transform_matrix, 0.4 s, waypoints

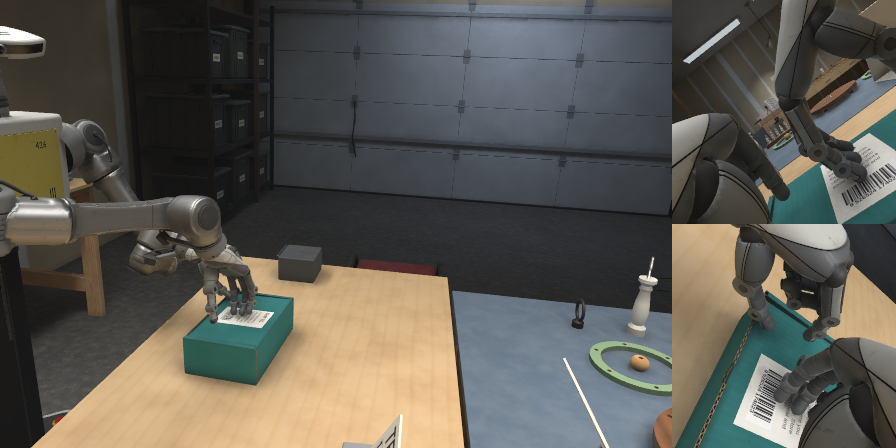R 662 -84 109, 11 -25 -96, 24 95 -22, 71, tips 12 7 134, 29 94 136, 6 94 136, -12 95 131. L 637 25 107, 53 1 -85, -85 -1 -53, 17, tips 15 -28 134, 16 -77 136, 7 -47 79, -11 -44 71. Base. Camera 1092 -969 601, -21 93 -29, 97 23 4
right matrix: -0.966 0.236 0.108 0.662 0.203 0.946 -0.253 -0.084 -0.162 -0.222 -0.961 0.109; gripper: 0.071; thumb: 0.012 0.007 0.134; index: 0.029 0.094 0.136; middle: 0.006 0.094 0.136; ring: -0.012 0.095 0.131
left matrix: 0.013 -0.845 0.534 0.637 -1.000 -0.011 0.006 0.025 0.001 -0.534 -0.845 0.107; gripper: 0.017; thumb: 0.015 -0.028 0.134; index: 0.016 -0.077 0.136; middle: 0.007 -0.047 0.079; ring: -0.011 -0.044 0.071
base: 0.000 0.000 0.000

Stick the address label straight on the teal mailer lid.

right matrix: -0.964 0.242 0.110 0.701 0.205 0.941 -0.271 -0.086 -0.169 -0.238 -0.956 0.104; gripper: 0.073; index: 0.025 0.099 0.136
left matrix: 0.013 -0.846 0.533 0.638 -1.000 -0.011 0.006 0.024 0.000 -0.533 -0.846 0.103; gripper: 0.034; thumb: 0.012 -0.012 0.135; index: 0.016 -0.076 0.136; ring: -0.011 -0.044 0.070
base: 0.000 0.000 0.001
